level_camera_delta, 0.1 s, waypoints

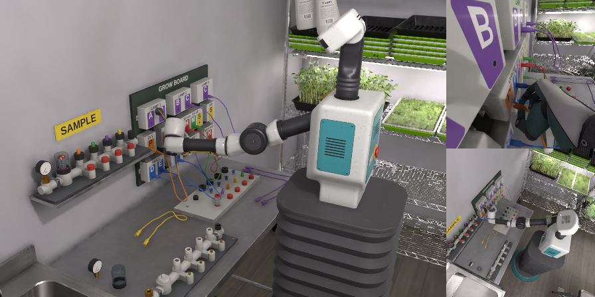R -212 773 1764, -47 80 37, 61 0 79, 0, tips 14 36 106, 19 56 109, 7 45 62, -10 44 55, -23 42 51. Base. Camera 975, 0 40 92, 100 0 0

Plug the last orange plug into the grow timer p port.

R498494499500499500501t507524484i506476481m500500500r500500500l501499500 B500500500
